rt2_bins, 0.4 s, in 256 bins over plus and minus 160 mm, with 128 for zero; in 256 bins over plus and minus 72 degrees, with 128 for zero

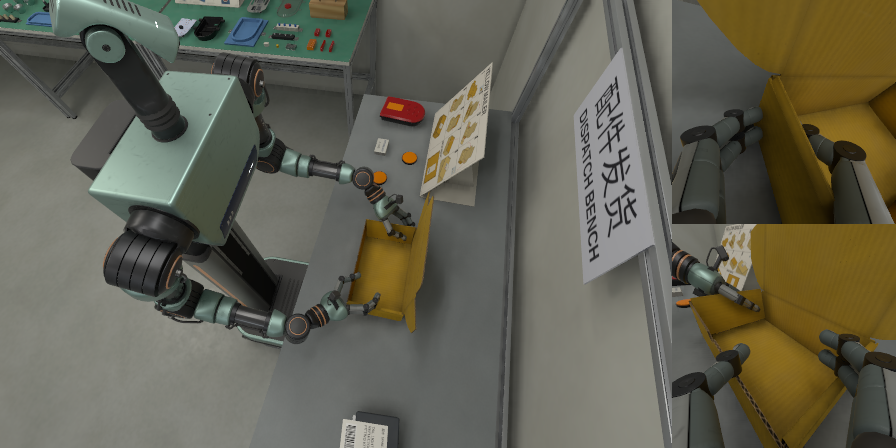R 418 -65 92, 67 71 -22, 74 -66 12, 72, tips 0 -45 145, 12 44 147, -12 45 147. L 511 150 46, 68 -51 -53, -41 -86 31, 22, tips 0 10 144, 12 -29 146, -12 -30 146. Base. Camera 484 -371 1076, -18 44 -88, 97 22 -9

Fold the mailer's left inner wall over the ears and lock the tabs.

0 129 128 128 128 128 128 102 128 128 128 128 128 128 128 128 128 130 129 145 128 128 128 242 128 128 128 128 132 129 128 130 129 128 128 128
